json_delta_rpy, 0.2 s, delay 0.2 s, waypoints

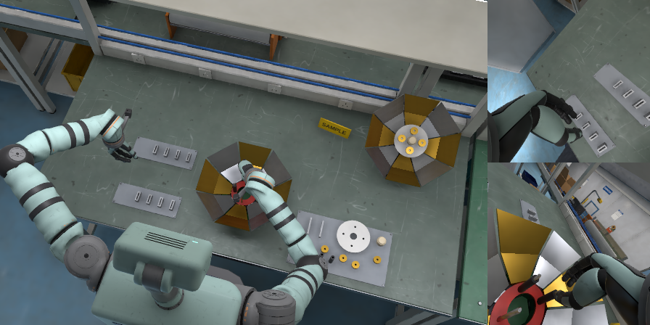R 500 -38 124, 9 3 -100, 81 58 9, 19, tips 13 24 105, 17 55 105, 3 55 106. L 429 321 217, -1 -60 -80, 15 -80 59, 16, tips 13 -25 105, 20 -54 105, 6 -54 106. Base. Camera -142 -235 1718, 39 12 -91, 27 -96 -1

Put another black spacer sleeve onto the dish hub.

{"right": {"position": {"x": 0.0, "y": 0.0, "z": 8.0}, "rotation": {"roll": 0.0, "pitch": 0.1, "yaw": 0.0}, "thumb": {"thumb_x": 0.0, "thumb_y": 0.5, "thumb_z": 0.0}, "index": {"index_x": 0.0, "index_y": 0.1, "index_z": 0.0}, "middle": {"middle_x": -0.1, "middle_y": 0.7, "middle_z": 0.0}}, "left": {"position": {"x": -0.4, "y": -0.3, "z": 0.2}, "rotation": {"roll": -0.3, "pitch": -0.4, "yaw": -0.1}, "thumb": {"thumb_x": -0.8, "thumb_y": -0.5, "thumb_z": 0.1}, "index": {"index_x": 0.0, "index_y": 0.8, "index_z": 0.0}, "middle": {"middle_x": 0.0, "middle_y": 0.4, "middle_z": 0.0}}, "base": {"forward": -0.3, "left": 0.9, "turn_left": 0.1}}
